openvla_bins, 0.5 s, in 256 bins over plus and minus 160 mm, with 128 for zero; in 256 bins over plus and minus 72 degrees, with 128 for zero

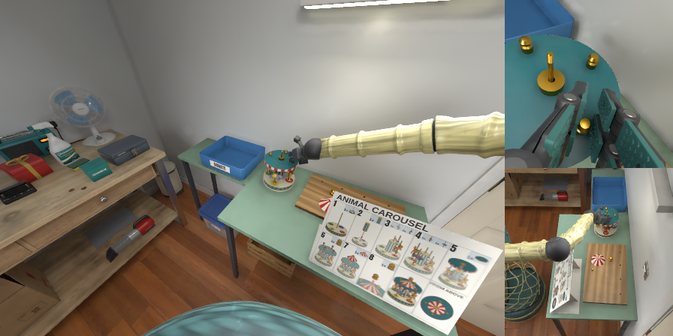R 218 -60 898, -13 7 99, 98 -11 14, 15. Camera 711, 0 -78 -62

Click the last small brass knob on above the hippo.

128 128 128 128 128 128 73
